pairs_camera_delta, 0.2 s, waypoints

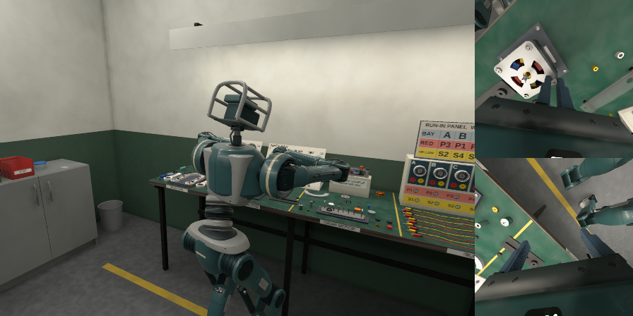R 218 175 1362, 0 97 24, -84 13 -53, 100. L 91 144 1658, 0 97 25, -27 -24 93, 12. Base. Camera 611, 2 -97 -23

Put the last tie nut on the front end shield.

R: position x=+0 y=+0 z=+0 | L: position x=+1 y=-3 z=-1 rotation rx=+0.1 ry=+0.0 rz=+0.0 grip=+13
